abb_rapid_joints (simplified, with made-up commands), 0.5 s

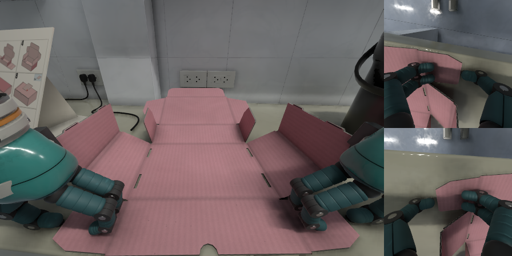R joints 59 70 -66 135 68 -75 -13, 324 -194 3, 11 11 -99, -3 99 11, 46, tips 0 -32 129, 12 31 131, -12 31 131. L joints 63 63 -70 135 65 -79 -3, 319 153 2, 12 -11 -99, 0 99 -11, 46, tips 0 32 128, 12 -31 131, -12 -31 131. Torso joints 486. Base. Head 0 27. Camera 199 0 211, 89 0 -46, 0 -100 0
T_ROB_R: MoveAbsJ [59.1,70.4,-66.3,134.9,67.8,-75.4,-12.8], v10, fine, tool0;
T_ROB_R: g_MoveTo 45.9;
T_ROB_R: Set_thumb [0.0,-32.0,129.2];
T_ROB_R: Set_index [11.5,30.7,131.0];
T_ROB_R: Set_middle [-11.5,31.3,130.9];
T_ROB_L: MoveAbsJ [63.4,62.7,-70.0,135.2,64.9,-78.8,-2.8], v10, fine, tool0;
T_ROB_L: g_MoveTo 45.8;
T_ROB_L: Set_thumb [0.0,31.9,128.4];
T_ROB_L: Set_index [11.5,-31.1,130.6];
T_ROB_L: Set_middle [-11.5,-31.0,130.5];
Set_torso [485.5];
Set_base [0.0,0.0,0.0];
Set_head [0.0,27.5];

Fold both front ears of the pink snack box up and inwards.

T_ROB_R: MoveAbsJ [59.0,70.4,-66.4,135.0,67.2,-75.3,-12.6], v10, fine, tool0;
T_ROB_R: g_MoveTo 34.8;
T_ROB_R: Set_thumb [0.0,-25.8,129.8];
T_ROB_R: Set_index [11.5,25.9,130.8];
T_ROB_R: Set_middle [-11.5,26.3,130.9];
T_ROB_L: MoveAbsJ [63.3,62.6,-70.2,134.9,64.8,-78.8,-3.2], v10, fine, tool0;
T_ROB_L: g_MoveTo 34.9;
T_ROB_L: Set_thumb [0.0,25.7,129.3];
T_ROB_L: Set_index [11.5,-26.4,130.3];
T_ROB_L: Set_middle [-11.5,-26.0,130.5];
Set_base [0.1,0.0,0.0];
